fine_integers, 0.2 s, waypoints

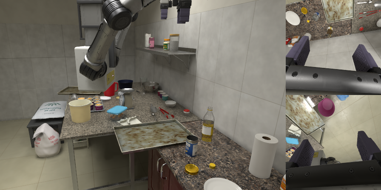R 514 -351 1646, 0 0 -100, 0 -100 0, 94. L 440 88 1703, 0 0 -100, 0 100 0, 94. Base. Camera 409 -1257 1569, -7 95 -29, 100 8 1
51371,-35122,164625,-31401,22,-68,9400,44032,8774,170347,3,-31409,-9,9400,0,0,0

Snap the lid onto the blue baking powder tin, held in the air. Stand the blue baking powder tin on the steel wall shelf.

51345,-35068,164616,-31410,18,-47,9400,44000,8817,170335,5,-31415,7,9400,3498,1421,-1075
